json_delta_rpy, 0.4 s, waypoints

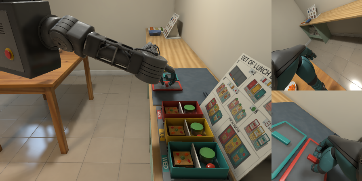R 504 -466 33, 0 0 -100, 47 -88 0, 26, tips 15 26 125, 24 67 125, 6 68 125, -10 40 66. L 380 382 238, 0 0 -100, -100 0 0, 96, tips 15 12 123, 21 -106 124, 4 -106 125, -13 -107 122. Base. Camera -469 -824 495, 77 45 -44, 49 -87 -3

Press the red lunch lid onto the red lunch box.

{"right": {"position": {"x": -0.2, "y": -0.2, "z": -0.1}, "rotation": {"roll": -0.2, "pitch": -0.5, "yaw": -0.5}, "grip": 0.17, "thumb": {"thumb_x": 0.0, "thumb_y": 6.1, "thumb_z": 0.0}, "index": {"index_x": 0.0, "index_y": -4.0, "index_z": 0.0}, "middle": {"middle_x": 0.0, "middle_y": -4.0, "middle_z": 0.0}, "ring": {"ring_x": 0.0, "ring_y": 0.0, "ring_z": -0.2}}, "left": {"position": {"x": -0.1, "y": 0.1, "z": -0.8}}, "base": {"forward": 0.1, "left": 0.0, "turn_left": 0.0}}
